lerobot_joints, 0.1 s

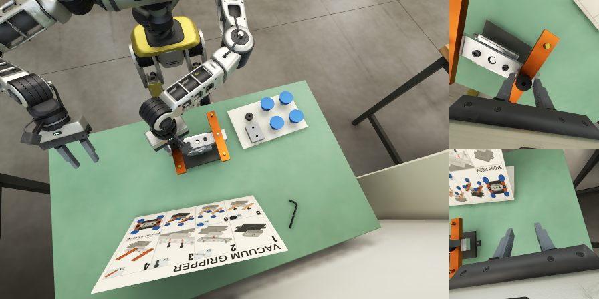R joints 62 72 -56 118 -117 73 42, 491 -318 187, 58 2 -82, 4 -100 0, 43. L joints 84 -5 -83 58 -99 93 79, 490 -72 121, 0 0 -100, 27 -96 0, 39. Torso joints 415. Base. Camera 758 -6 762, -30 13 -94, 30 95 4
{"right_j1.pos": 61.8, "right_j2.pos": 72.2, "right_j3.pos": -55.8, "right_j4.pos": 117.9, "right_j5.pos": -117.2, "right_j6.pos": 73.5, "right_j7.pos": 42.1, "right_grip.pos": 40, "left_j1.pos": 83.8, "left_j2.pos": -5.2, "left_j3.pos": -83.5, "left_j4.pos": 58.5, "left_j5.pos": -98.8, "left_j6.pos": 92.9, "left_j7.pos": 78.7, "left_grip.pos": 35, "t1.pos": 414.8, "forward.pos": 0.0, "left.pos": 0.0, "turn_left.pos": 0.0}

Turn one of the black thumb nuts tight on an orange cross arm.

{"right_j1.pos": 61.8, "right_j2.pos": 72.1, "right_j3.pos": -55.8, "right_j4.pos": 117.9, "right_j5.pos": -117.2, "right_j6.pos": 73.5, "right_j7.pos": 42.1, "right_grip.pos": 40, "left_j1.pos": 83.4, "left_j2.pos": -5.1, "left_j3.pos": -82.7, "left_j4.pos": 58.7, "left_j5.pos": -99.6, "left_j6.pos": 93.2, "left_j7.pos": 106.7, "left_grip.pos": 35, "t1.pos": 414.8, "forward.pos": 0.2, "left.pos": -0.1, "turn_left.pos": 0.0}
